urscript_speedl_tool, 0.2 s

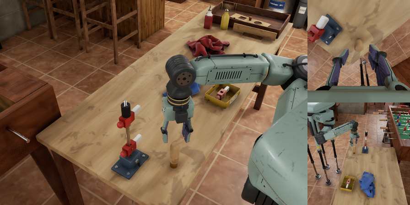R 71 654 618, 0 100 0, 97 0 22, 56. Base. Camera 806, 0 64 77, 100 0 0

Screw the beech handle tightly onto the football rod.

speedl(in_tool([0.001, 0.000, 0.095, 0.00, 0.00, 0.00]), a=5)
rq_move(153)
set_base([0.000, 0.000, 0.00])
